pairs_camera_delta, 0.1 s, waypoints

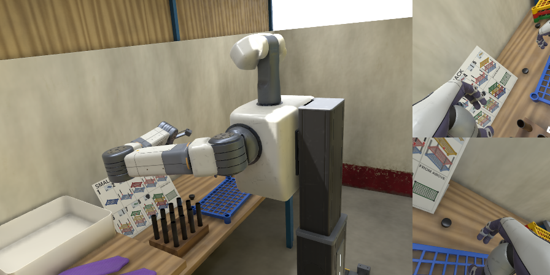R 32 194 1715, 10 95 30, -60 -18 78, 48, tips 16 18 124, 23 80 126, 6 81 125, -10 40 65, -21 39 59. L -174 139 1418, 9 95 30, 47 22 -86, 39, tips 15 -20 124, 24 -73 126, 6 -73 125, -10 -40 66, -22 -39 60. Base. Camera 848, -10 -95 -30

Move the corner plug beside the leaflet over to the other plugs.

R: position x=-65 y=+54 z=+17 rotation rx=+1.1 ry=+8.5 rz=+3.0 grip=+13 thumb thumb_x=+0 thumb_y=-9 thumb_z=+0 index index_x=+0 index_y=+5 index_z=+0 middle middle_x=+0 middle_y=+3 middle_z=+0 ring ring_x=+0 ring_y=+0 ring_z=+0 little little_x=+0 little_y=+0 little_z=-1 | L: position x=+36 y=+54 z=+17 rotation rx=+1.4 ry=+12.5 rz=+3.8 grip=-10 thumb thumb_x=+0 thumb_y=-8 thumb_z=-1 index index_x=-1 index_y=+5 index_z=-1 middle middle_x=+0 middle_y=+6 middle_z=-1 ring ring_x=+0 ring_y=+0 ring_z=-1 little little_x=+1 little_y=+0 little_z=-1
